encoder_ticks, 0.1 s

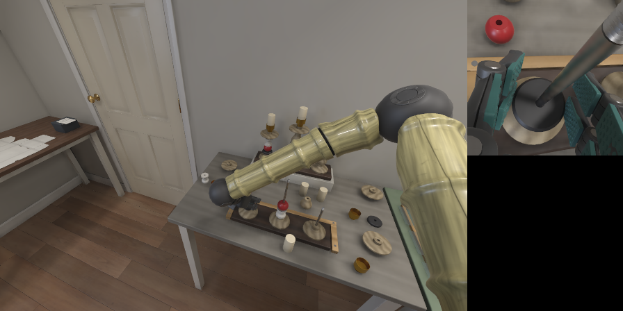R joints 111 5 56 114 -115 -84 -41, 672 78 90, 61 -31 -73, -45 -89 0, 52. Torso joints 610. Base. Camera 136 20 695, 79 19 -58, 23 -97 0
3306,2110,2688,3350,738,1094,1586,52,610,0,0,2048

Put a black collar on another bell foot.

3306,2110,2688,3350,739,1094,1586,72,610,0,0,2048
